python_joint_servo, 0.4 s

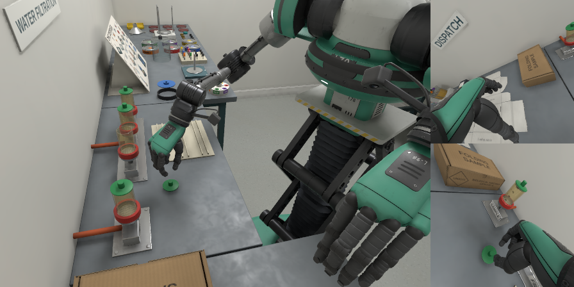R joints 17 40 -29 110 28 -66 23, 486 -191 71, 0 -1 -100, 97 23 0, 11, tips 15 27 124, 16 62 125, 6 44 73, -10 40 65, -21 39 59. L joints 102 82 -93 130 66 -69 52, 440 270 287, 1 0 -100, -100 0 -1, 96, tips 15 12 123, 21 -106 124, 4 -106 125, -13 -107 122, -28 -104 102. Torso joints 327. Camera 714 330 585, -48 -64 -60, -82 57 3
right.servo_j([0.302, 0.699, -0.499, 1.911, 0.497, -1.147, 0.402])
right.gripper.move(0.011)
right.move_thumb(0.015, 0.027, 0.124)
right.move_index(0.016, 0.062, 0.125)
right.move_middle(0.006, 0.044, 0.073)
right.move_ring(-0.010, 0.040, 0.065)
right.move_little(-0.021, 0.039, 0.059)
left.servo_j([1.772, 1.438, -1.621, 2.269, 1.146, -1.207, 0.911])
left.gripper.move(0.096)
left.move_thumb(0.015, 0.012, 0.123)
left.move_index(0.021, -0.106, 0.124)
left.move_middle(0.004, -0.106, 0.125)
left.move_ring(-0.013, -0.107, 0.122)
left.move_little(-0.028, -0.104, 0.102)
torso.move(0.327)

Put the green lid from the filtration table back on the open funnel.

right.servo_j([0.280, 0.677, -0.519, 1.843, 0.465, -1.072, 0.390])
right.gripper.move(0.014)
right.move_thumb(0.014, 0.026, 0.124)
right.move_index(0.015, 0.067, 0.125)
right.move_middle(0.006, 0.044, 0.074)
right.move_ring(-0.010, 0.040, 0.066)
right.move_little(-0.021, 0.039, 0.060)
